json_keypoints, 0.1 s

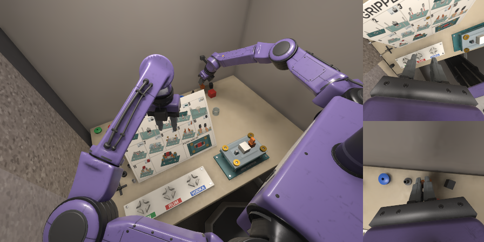R 736 -364 81, 48 -2 -88, -4 -100 0, 9. L 452 118 312, 0 0 -100, -76 -66 0, 37. Base. Camera 147 298 747, 51 -40 -77, -68 -73 -7
{"right": {"points": [678.9, -361.3, 186.5, 736.7, -349.5, 81.0, 735.6, -378.3, 81.1]}, "left": {"points": [452.2, 117.9, 432.1, 430.6, 99.8, 312.1, 473.5, 137.0, 312.1]}, "base": [0.0, 0.0, 0.000]}

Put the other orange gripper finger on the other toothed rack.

{"right": {"points": [653.8, -346.5, 238.2, 691.2, -329.1, 125.1, 695.5, -348.6, 125.3]}, "left": {"points": [451.0, 118.4, 432.5, 429.5, 100.1, 312.4, 472.4, 137.3, 312.6]}}
